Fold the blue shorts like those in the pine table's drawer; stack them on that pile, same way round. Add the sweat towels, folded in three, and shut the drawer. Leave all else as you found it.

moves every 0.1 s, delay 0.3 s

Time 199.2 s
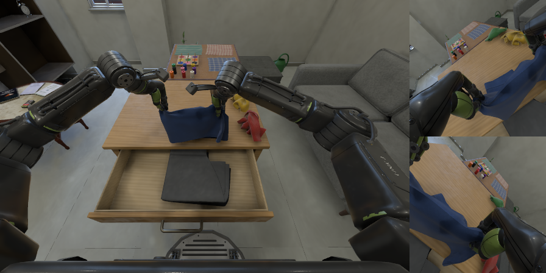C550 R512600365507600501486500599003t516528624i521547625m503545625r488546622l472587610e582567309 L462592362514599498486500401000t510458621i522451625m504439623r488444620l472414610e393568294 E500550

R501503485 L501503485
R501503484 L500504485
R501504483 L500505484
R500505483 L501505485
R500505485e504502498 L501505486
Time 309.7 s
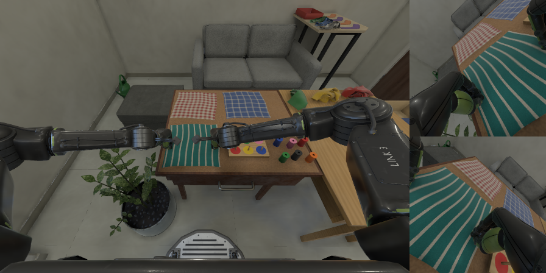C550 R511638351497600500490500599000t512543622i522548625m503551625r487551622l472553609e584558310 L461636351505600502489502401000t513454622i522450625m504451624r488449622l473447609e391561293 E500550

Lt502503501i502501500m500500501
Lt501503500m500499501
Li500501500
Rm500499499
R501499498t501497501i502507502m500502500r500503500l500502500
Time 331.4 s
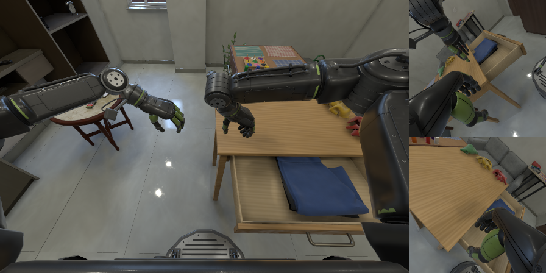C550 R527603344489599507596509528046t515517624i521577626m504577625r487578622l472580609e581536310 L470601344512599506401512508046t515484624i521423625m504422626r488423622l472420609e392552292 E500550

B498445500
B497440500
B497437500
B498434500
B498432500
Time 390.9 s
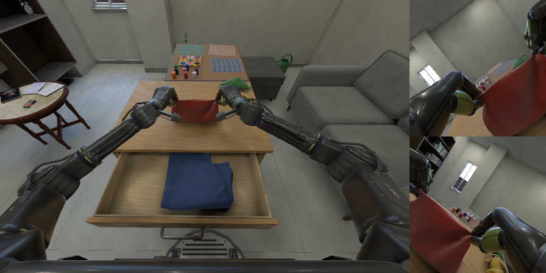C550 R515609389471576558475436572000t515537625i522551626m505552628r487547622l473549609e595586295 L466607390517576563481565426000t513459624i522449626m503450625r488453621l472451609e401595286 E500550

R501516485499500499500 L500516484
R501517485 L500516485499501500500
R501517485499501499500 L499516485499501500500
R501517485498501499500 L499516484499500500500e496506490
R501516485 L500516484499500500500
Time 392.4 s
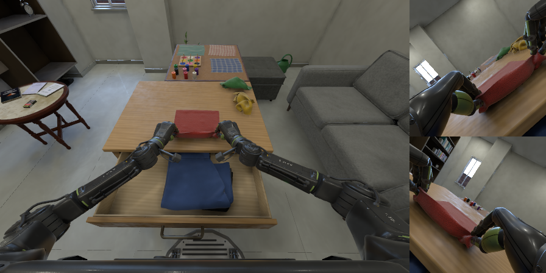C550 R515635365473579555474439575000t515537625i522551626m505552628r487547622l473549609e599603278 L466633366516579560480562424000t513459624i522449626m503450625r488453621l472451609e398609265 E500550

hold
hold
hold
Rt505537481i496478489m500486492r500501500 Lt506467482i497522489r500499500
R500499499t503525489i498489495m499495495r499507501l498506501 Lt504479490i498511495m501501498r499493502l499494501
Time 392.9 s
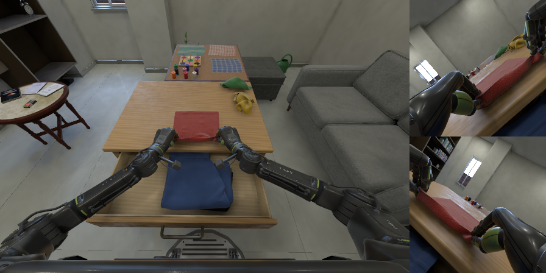C550 R515637362473579555474439575000t515537625i522551626m505552628r487547622l473549609e599605276 L466635362516579559480562424000t513459624i522449626m503450625r488453621l472451609e398611262 E500550

Rt501500498i499508500m500511498r499519501l497518501 Lt502503498i500492500m501486500r499483502l498484501
Rt500481500i499517499m501524501r500525500l499525500 Lt502521501i500480500m501480501r499473502l499477500
Rt500477501i499520500m501523500r500517499l501518499 L500499499t502526502i500480500m501482501r500481500l501480499
Ri499518499m501514499r501509499l501509499 Lt501522501i499481498m500482500r501492498
R500499499t500493500i500509500m501504499r501505500l501505499 Lt500508500i499486497m500487499r501496498l502494499
Rr501504500 Lt500501500m500490499
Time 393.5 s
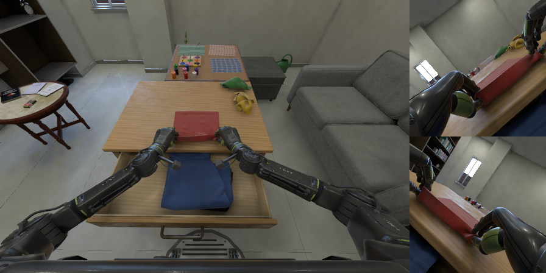C550 R515637362473579555474439575021t515529624i521563626m503567626r487568622l471570610e599605276 L466635362516579559480562424020t515469624i522435626m504434625r486431624l470431610e398610262 E500550

Rt500497500 Lr500497500
Rt500496500i500499500 Li499499500m501499500
Li499502501m501502501
Li500503501m500504501
Rt500496500 Li500504501m500504501
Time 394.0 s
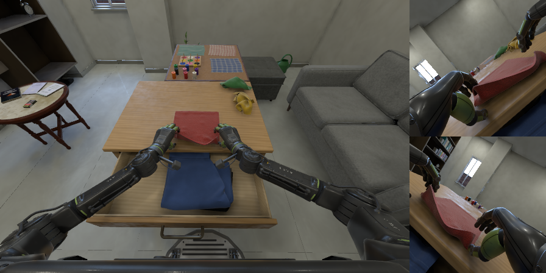C550 R515637362473579555474439575041t515520624i521576626m504575625r488576622l472577609e599605276 L466635362516579559480562424050t515482624i521418623m504417624r487425622l473422609e398610262 E500550

Li500504501m500504500
Rt500495500 Li500504501m500504500
Lt500499500
Rt501495501 Lm500502500
Li500501500
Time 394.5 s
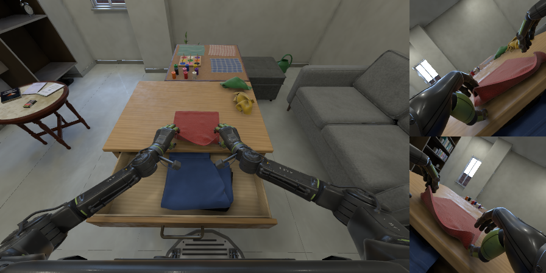C550 R515637362473579555474439575041t515519624i521575626m504575625r488576622l472577609e599605276 L466635362516579559480562424044t515482624i521423625m504423625r487424622l473422609e398610262 E500550

hold
Lt500501500
R500500500499500500500
R500500500497501499500 L500499500497500501500
R499500499495502498500 L500499500494499502500
R498500499491503496500 L499499500491498503500
R499500498488505495500t500495501 L499499498488498504500m501500500
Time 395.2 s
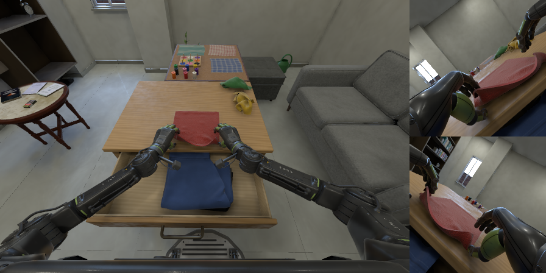C550 R515637362474580554474441576042t515518624i521575626m504575625r488576622l472577609e599604277 L466635362516580558480560423042t515482624i521425625m504425625r487424622l473422609e397610263 E500550

R499500497487505494500 L499499497486498504500
R499500495487504495500 L500499496486498503500
R499500492486504495500 L500499494485498503500e499486518
R500501489485505495500t499497500 L500500490485498504500e500487517
R500501487487505496500 L499500487487498503500
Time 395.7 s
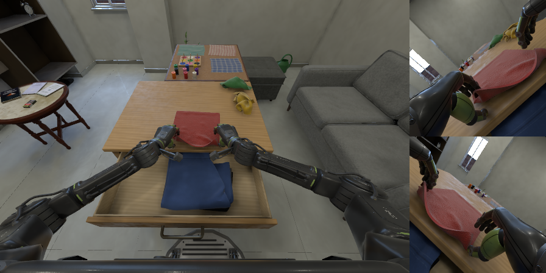C550 R515638360485593535477462590043t515517625i521575626m504575625r488576622l472577609e597599285 L466636361508592537480538410042t515482624i521425625m505425625r487424622l473422609e396604271 E500550

R500500485490504497500 L499500484490498502500i499500500m500500499
R501498482494503498500t500499500 L499498482494499502500
R501497480497502499500t500502500e503499499 L499498480496500501500m499500500
R501498481498502500500t500503500 L499498481i500499500
R501497484499502500500 L499497484498500500500
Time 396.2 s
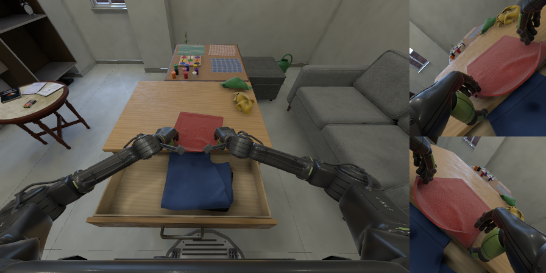C550 R516639351493598518482481597045t515515625i521575626m504575625r488576622l472577609e595596288 L465637352503598519481520404042t515482624i520425625m504425625r487424622l473422609e395600275 E500550

R501495490499501500500 L500494490
R501492497498501499500t500501499 L500492496498500500500
R500486501 L500487501498500499500
R500481502499501500500 L499482503
R500479502499501500500 L499479503499499499500
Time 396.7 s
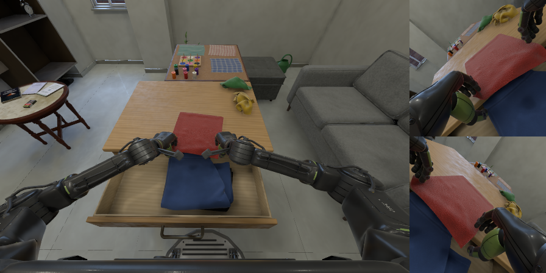C550 R516636346494599515485484598042t515518624i521575626m504575625r488576622l472577609e596596288 L464634347504599516481516403043t515482624i521424625m504425625r487424622l473422609e393599274 E500550

R500479503499500500500 L500478503498499499500
R500482504498500500500 L501482504
R501487505 L501487505499500499500
R501491506499501500500 L500491506498500499500
R500492507499501500500e497492507 L500491508498499500500
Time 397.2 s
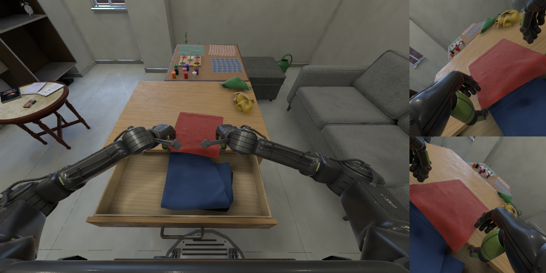C550 R516627348494599513486486598042t515518624i521575626m504575625r488576622l472577609e595592292 L464625349505599514482514403043t515482624i521424625m504425625r487424622l473422609e393596278 E500550

R500493509498500499500 L500493510
R501494511498500499500 L501494511499500500500
R501494513 L500495513498500500500
R500494515499501500500 L500494515
R500495516498501500500 L501495516499499500500e507494512
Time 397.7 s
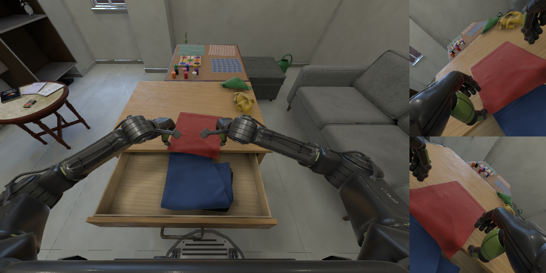C550 R516623353495599510486490599042t515518624i521575626m504575625r488576622l472577609e593589295 L464621353506599511483511402043t515482624i521424625m504425625r487424622l473422609e395594282 E500550

R501495517498500500500 L501495517498499501500
R501496519498500500500 L500496519
R500496520 L500496520499500500500
R500497519499500500500 L500497519499500500500
R500498516499500500500 L501497517499500501500
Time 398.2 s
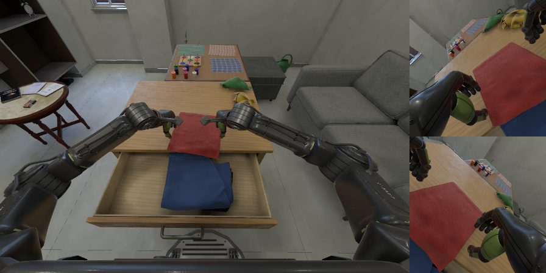C550 R516621362496600506487493599042t515518624i521575626m504575625r488576622l472577609e589586299 L464620363505600507484508402043t515482624i521424625m504425625r487424622l473422609e399591288 E500550

R501498513 L501498513
R501498509499500500500 L500499509500499500500
hold
L500498500500500500500
R500499499
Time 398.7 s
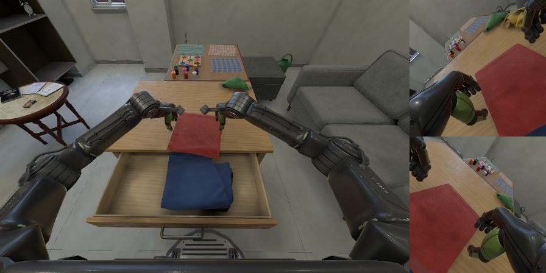C550 R516621370496600504487496599042t515518624i521575626m504575625r488576622l472577609e586584301 L464619371504600505484505401043t515482624i521424625m504425625r487424622l473422609e404590292 E500550

hold
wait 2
L501499500
hold
hold
L501499499
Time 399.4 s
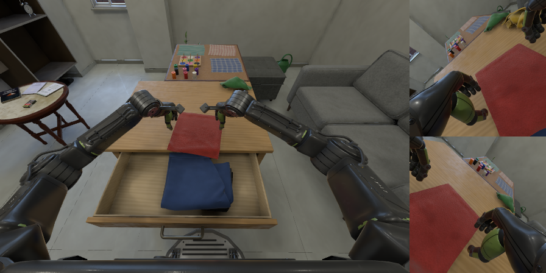C550 R516621371496600504487496599042t515518624i521575626m504575625r488576622l472577609e585584302 L464619371504600505484505401043t515482624i521424625m504425625r487424622l473422609e404590293 E500550

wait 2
R499503495500504500500 L500504499500502500500
R497508490500507500500 L500509500499503500500
R495514486499509500500 L500516500498505501500
R495518485498511500500 L501520500498506501500
R496522488499509500500e493510498 L500523499498504500500
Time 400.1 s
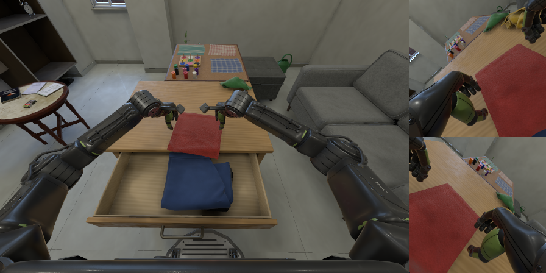C550 R516623369496600504492496600042t515518624i521575626m504575625r488576622l472577609e585586301 L465621372504600504482505402043t515482624i521424625m504425625r487424622l473422609e404590293 E500550

R497523491499505500500 L500522499499502500500
R498521495 L500520499500501500500
R499518497 L500516499
R500514498 L500513499
R500510498 L501508499
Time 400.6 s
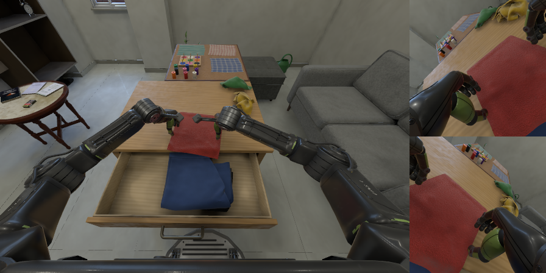C550 R514633364496600502505498600042t515518624i521575626m504575625r488576622l472577609e582591299 L465632372504600501476502403043t515482624i521424625m504425625r487424622l473422609e405593291 E500550

R500505499 L501504499
hold
hold
R501499499
hold
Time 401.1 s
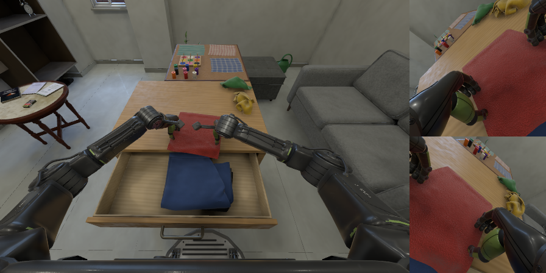C550 R513639363496600502505498600042t515518624i521575626m504575625r488576622l472577609e581593298 L465637372504600501476502403043t515482624i521424625m504425625r487424622l473422609e406595290 E500550

R501500499 L500500499
R500501499 L500501499
R500502499 L500502499
R500503499 L501502499
R501503499 L501502499
R501502499 L500503499
R501503499 L500503499
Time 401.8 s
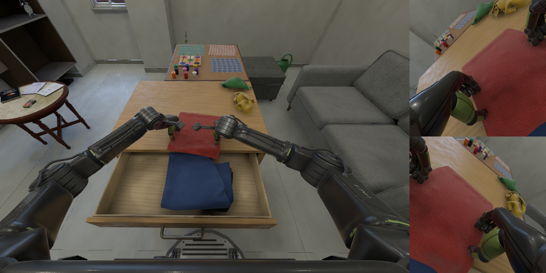C550 R514640363496600502505498600042t515518624i521575626m504575625r488576622l472577609e581594298 L465639372504600501476502403043t515482624i521424625m504425625r487424622l473422609e406596290 E500550

Lt500499500
R500503499t500500501m499500500 L500503499i501500500m501499500
hold
R501503499 Lm501499501
hold
Rt501500500
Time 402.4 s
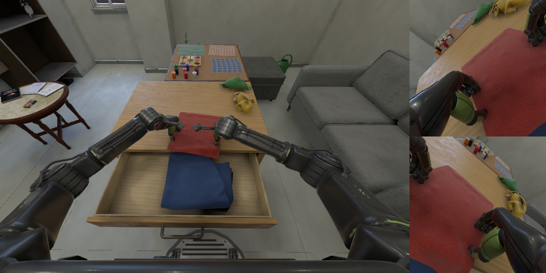C550 R513641364496600502505498600042t514518625i521575626m504575625r488576622l472577609e581594298 L465639372504600501476502403043t515482624i521425625m504425625r487424622l473422609e406596290 E500550

Lm500499501
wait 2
Rt501505500i500494500m500495500r500495500l500494500 Lt500495500i500505500m499505500r500505500l500506500
hold
Ri500494500m500495500r500495500l501494500 Lt500495500i500505500m500505500r500505500l500505500
Rt500506500i500494500m500495500r500495500l501495500 Lt500495500i500505500m500505500r500505500l500505500
Ri500494500m500495500r500495500l500495500 Li500505500m500505500r500505500l500505500
R501503499t500506500i500494500m500495500r500495500l500495500 Lt500495500i500505500m500505500r500505500l500505500
Rt500507500i500493500m500495500r500495500l500495500 Lt500495500i500505500m500505500r500505500l500505500
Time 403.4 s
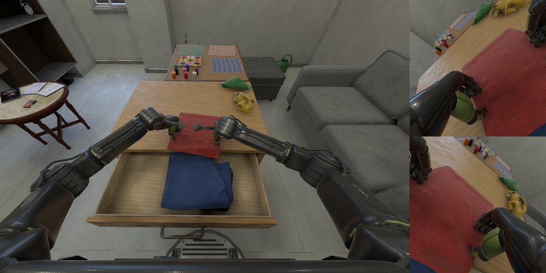C550 R513641364496600502505498600034t515520625i521569626m504570625r488570622l472571609e581594299 L465639372504600501476502403034t515479624i521430625m504430625r487430622l473428609e406596290 E500550

Rt501507499i500493499m500495500r500495500l500495500 Lt500494500i500505500m500505500r500505500l500505500
Rt501508499i500493499m500495500r500495500l500495500 Lt500494500i500505500m500505500r500505500l500505500
Rt501507500i500494500m500495500r500495500l500495500 Lt500493500i500505500m500504500r500505500l500505500
R501502499t500505500i500495500m500495500r500495500l500495500 Lt500493500i500506500m500504501r500505500l500505500
Rt500505500i500494500m500495500r500495500l500495500 Lt500493500i500506500m500504501r500505500l500505500
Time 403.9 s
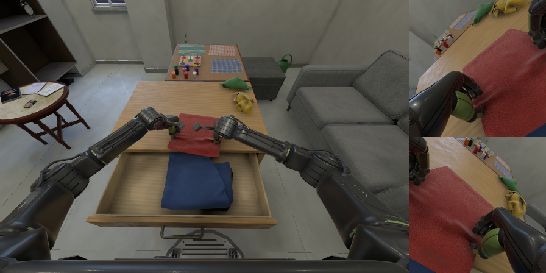C550 R513641364496600502505498600019t515527625i521559625m504562625r488562622l472563609e581594299 L465639373504600501476502403021t515474625i521437626m504437625r487438622l472437609e406596291 E500550

R501503499t500507499i500493499m500495500r500495500l500495500 Lt500493499i500506499m500505500r500506500l500505500
Ri500493499m500495500r500495500l500495500 L499503498t500492499i500507499m500506499r500506500l500505500
Rm500494500r500495500l500495500 Lt500496499i500506499m500506499r500506500l500505500
Rt500502499i499495498m500494499r500495500l501495500 Li500506500m500506500r500506500l501505500
R501504499i499498499m501493499r500495500 Lt501489497i499504498m500503499r500502500l501502500
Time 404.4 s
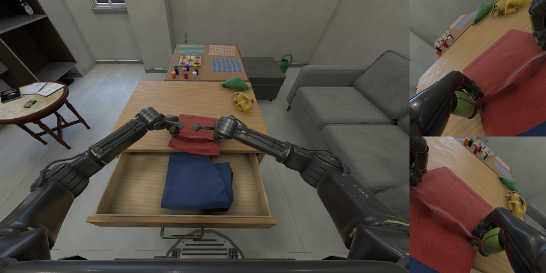C550 R513641364496600502505498600007t515532625i522552626m504555626r488554622l472554609e581594298 L465639373504600502475502403009t515467625i521445626m504443626r487447622l472445609e406596290 E500550

Rt501517496i499491497m501496498 Lt502474491i498511495m501505497r500501499l500501500
Rt503531489i498485494m501494496 Lt504462483i498517492m501509495l500501500
R501503498t505541481i497480490m501491494 L500503498t505459480i499520491m501510495
Rt504540481i496479489m501489494 L500503499
Lr500501500
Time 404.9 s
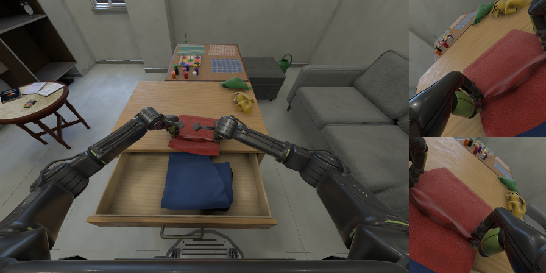C550 R513641364496600502505498600003t515531625i521549625m504551626r488547622l473549609e581594298 L465638372504600502476502403004t515465625i520448625m504445625r487452622l472450609e406596290 E500550

Ri496478489 Lm500511494
Rm500488494 Li500520490
hold
Lm501511495
hold
hold
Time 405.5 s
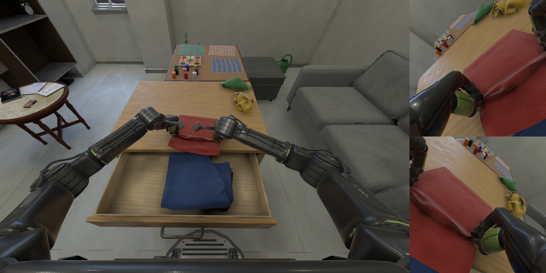C550 R514641364496600502505498600002t516534625i522550625m506552626r488547622l473549609e581594299 L465638372504600501476502403003t515464625i520448626m504445626r487453621l472451609e406596291 E500550

L500502499
hold
L500503499
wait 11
R501499499 L500498499
R501493499 L500493499
R501486500501500499500 L500486500
R501479501 L500479500501500500500
R501476501501499500500 L500476499
R502476500 L500476499501499500500
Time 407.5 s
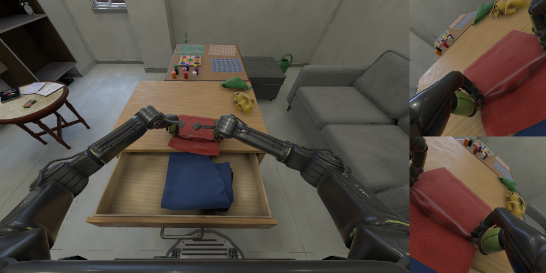C550 R514638363497600502505498600002t516534625i522550625m506552626r488547622l473549609e581593298 L465636372504600501476502403002t515464625i520448626m504445626r487453621l472451609e406595290 E500550

R502476500500499500500 L500477499
R502476501501498500500 L500477499500499500500
R502476501501498500500e504487505 L501475498
R502475500500498500500 L501475497500499500500
R502475499500498500500 L501475497501498500500
